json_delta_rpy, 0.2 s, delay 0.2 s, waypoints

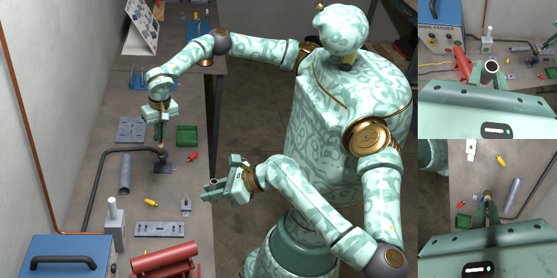R 569 -127 231, 0 0 -100, 94 34 0, 8. L 474 228 311, 76 -32 -57, -39 -92 0, 24. Base. Camera 634 945 1067, -17 -77 -62, -98 17 5

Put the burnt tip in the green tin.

{"right": {"position": {"x": -0.4, "y": 0.0, "z": 1.5}, "rotation": {"roll": 0.0, "pitch": 0.0, "yaw": 37.9}, "grip": 0.00}, "left": {"position": {"x": 0.5, "y": -0.3, "z": 0.4}, "rotation": {"roll": -0.1, "pitch": 0.0, "yaw": -0.2}, "grip": 0.13}, "base": {"forward": 0.5, "left": 0.0, "turn_left": 0.0}}
